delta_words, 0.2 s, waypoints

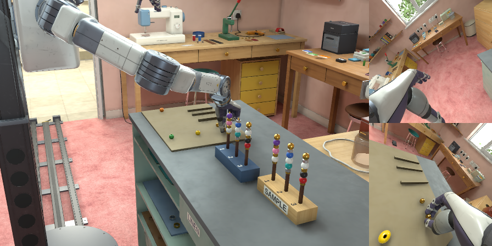R 144 568 1374, 0 100 0, 48 -1 88, 8, tips 15 36 124, 24 59 125, 6 60 125, -10 40 63, -21 39 57. L -164 206 1893, 0 100 0, -79 0 -61, 96, tips 15 12 123, 21 -106 124, 4 -106 125, -13 -107 122, -28 -104 102. Base. Camera 591, 0 37 93, 100 0 0

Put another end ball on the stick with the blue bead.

R right 0 close 8t500507498i499496500m500496499r500500496l501500498 L right 0 B500500500
